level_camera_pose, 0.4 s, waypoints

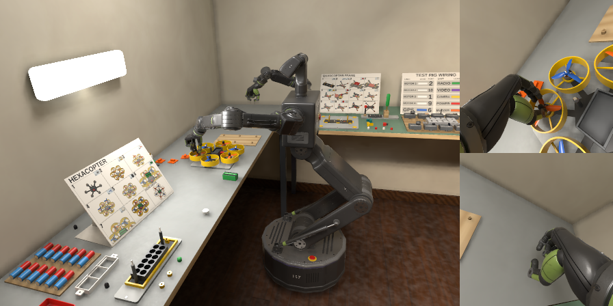R 112 580 2211, -1 100 0, -78 -1 63, 11, tips 17 29 106, 18 65 108, 6 44 74, -10 40 66, -21 39 59. L -243 703 1710, -4 100 4, 68 6 -73, 22, tips 20 -25 125, 24 -62 125, 6 -62 125, -10 -40 66, -22 -39 59. Base. Camera 1590, -3 39 92, 100 8 0
R528645803499600500422499563011t500500500i500500500m500500500r500500500l500500500 L439676677496600504568506427022t500500500i500500500m500500500r500500500l500500500 B500500500

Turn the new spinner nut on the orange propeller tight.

R528645803499600500422499563010i499500500m500500499 L439676671495600505568506427014t494492498i500501500l500500499
